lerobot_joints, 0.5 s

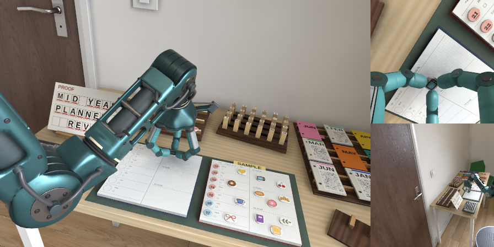R joints 37 11 114 24 -92 149, 418 -198 27, 0 0 -100, -100 -4 0, 18, tips 0 -18 136, 15 8 136, -15 9 136. Torso joints 591. Base. Camera -62 -282 410, 85 11 -51, 18 -98 8
{"j1.pos": 36.8, "j2.pos": 10.9, "j3.pos": 113.9, "j4.pos": 23.8, "j5.pos": -91.6, "j6.pos": 148.7, "grip.pos": 12, "thumb_x.pos": 0.0, "thumb_y.pos": -17.8, "thumb_z.pos": 136.3, "index_x.pos": 14.7, "index_y.pos": 8.5, "index_z.pos": 135.7, "middle_x.pos": -15.0, "middle_y.pos": 8.6, "middle_z.pos": 135.9, "t1.pos": 591.2, "forward.pos": 0.0, "left.pos": 0.0, "turn_left.pos": 0.0}

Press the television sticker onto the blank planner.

{"j1.pos": 37.1, "j2.pos": 10.2, "j3.pos": 111.5, "j4.pos": 24.8, "j5.pos": -89.5, "j6.pos": 146.0, "grip.pos": 2, "thumb_x.pos": 0.0, "thumb_y.pos": -14.3, "thumb_z.pos": 133.7, "index_x.pos": 10.6, "index_y.pos": 6.5, "index_z.pos": 133.7, "middle_x.pos": -11.0, "middle_y.pos": 6.6, "middle_z.pos": 133.4, "t1.pos": 591.2, "forward.pos": -0.1, "left.pos": 0.0, "turn_left.pos": 0.0}
